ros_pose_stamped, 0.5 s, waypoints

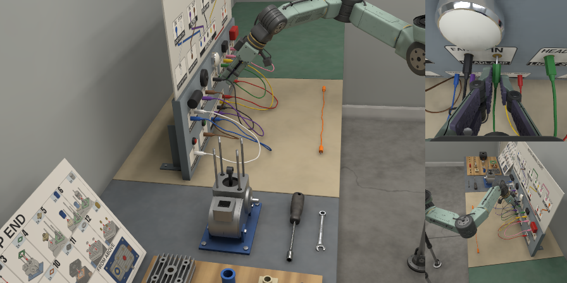R 857 46 163, 62 0 -78, 1 -100 0, 12. Base. Camera 513 1501 812, 24 -82 -52, -97 -23 -8
pose: {position: {x: 0.8571, y: 0.0456, z: 0.1632}, orientation: {x: 0.944, y: 0.004, z: 0.329, w: 0.001}}
gripper: {position: 0.0118}
base: {forward: 0.0000, left: 0.0000, turn_left: 0.000}

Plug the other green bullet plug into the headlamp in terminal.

pose: {position: {x: 0.8574, y: 0.0453, z: 0.1756}, orientation: {x: 0.927, y: 0.010, z: 0.374, w: -0.003}}
gripper: {position: 0.0000}
base: {forward: 0.0001, left: 0.0000, turn_left: 0.000}
